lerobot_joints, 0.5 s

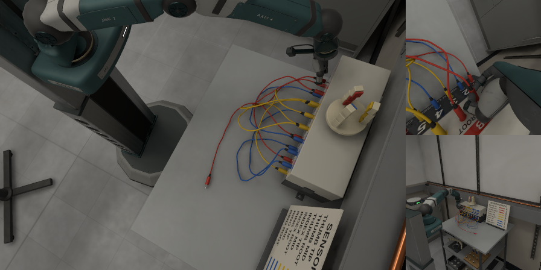R joints -17 75 43 46 -81, 749 182 132, 30 -53 -79, 4 84 -55, 1, tips 19 35 106, 18 57 107, 7 45 62. Torso joints 809. Base. Camera 642 -305 945, -22 25 -94, 94 33 -13
{"j1.pos": -17.2, "j2.pos": 74.7, "j3.pos": 43.2, "j4.pos": 46.4, "j5.pos": -81.1, "grip.pos": 1, "thumb_x.pos": 18.7, "thumb_y.pos": 35.2, "thumb_z.pos": 105.5, "index_x.pos": 18.4, "index_y.pos": 57.4, "index_z.pos": 107.1, "middle_x.pos": 6.5, "middle_y.pos": 45.3, "middle_z.pos": 62.3, "t1.pos": 809.2, "forward.pos": 0.0, "left.pos": 0.0, "turn_left.pos": 0.0}

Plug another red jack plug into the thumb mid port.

{"j1.pos": -16.9, "j2.pos": 77.5, "j3.pos": 37.7, "j4.pos": 49.1, "j5.pos": -81.4, "grip.pos": 0, "thumb_x.pos": 20.7, "thumb_y.pos": 54.2, "thumb_z.pos": 94.5, "index_x.pos": 22.4, "index_y.pos": 40.4, "index_z.pos": 95.1, "middle_x.pos": 6.5, "middle_y.pos": 45.3, "middle_z.pos": 62.6, "t1.pos": 809.3, "forward.pos": 0.1, "left.pos": 0.0, "turn_left.pos": 0.0}
